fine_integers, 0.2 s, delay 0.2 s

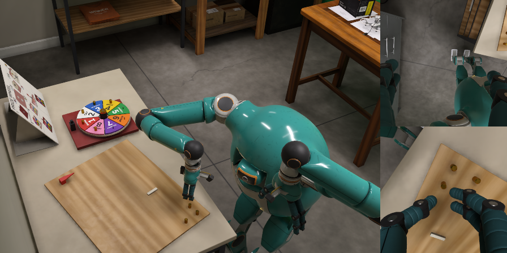R 332 -114 99, 2 0 -100, 82 57 2, 19, tips 0 -19 146, 12 17 147, -12 18 147. L 330 291 411, 0 0 -100, 0 -100 0, 126, tips 0 75 145, 12 -74 147, -12 -74 147. Base. Camera 1036 724 1426, -47 -58 -67, -79 61 3
33235,-11446,9868,14431,27684,227,1865,0,-1859,14560,1152,1678,14678,-1151,1754,14655,33020,29051,41091,31388,8,-23,12610,0,7514,14544,1152,-7404,14655,-1152,-7405,14655,0,0,0

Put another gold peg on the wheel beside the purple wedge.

33230,-11571,8878,14431,27682,227,1876,0,-1872,14545,1152,1752,14695,-1151,1753,14649,33006,29064,41094,31387,8,-21,12610,0,7514,14544,1152,-7404,14655,-1151,-7405,14655,1,7,0
